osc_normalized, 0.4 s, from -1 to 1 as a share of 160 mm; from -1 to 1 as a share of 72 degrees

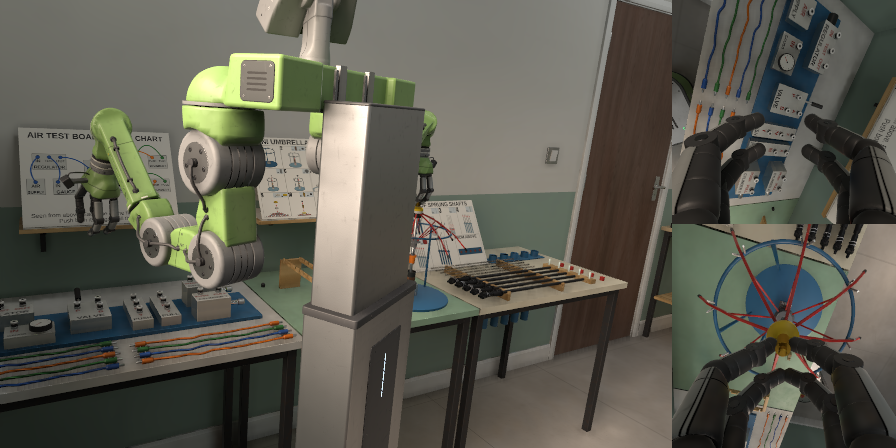R 85 -764 349, 0 0 -100, -97 24 0, 9, tips 19 -13 146, 18 12 146, -18 6 145, -18 -5 145. L 555 113 326, 37 -7 -93, 91 -16 37, 40, tips 18 28 147, 18 -28 146, -18 -28 147, -18 28 146. Base. Camera -540 883 639, 48 -85 -22, -86 -50 7

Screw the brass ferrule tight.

[0.039, -0.018, -0.002, 0.003, 0.001, -0.342, 1.00, 0.000, 0.000, 0.000, 0.000, 0.000, 0.000, 0.000, 0.000, 0.000, 0.000, 0.000, 0.000, 0.000, 0.000, 0.000, 0.000, 0.000, 0.000, 0.37, 0.000, 0.000, 0.000, 0.000, 0.000, 0.000, 0.000, 0.000, 0.000, 0.000, 0.000, 0.000, 0.000, 0.000, 0.000]
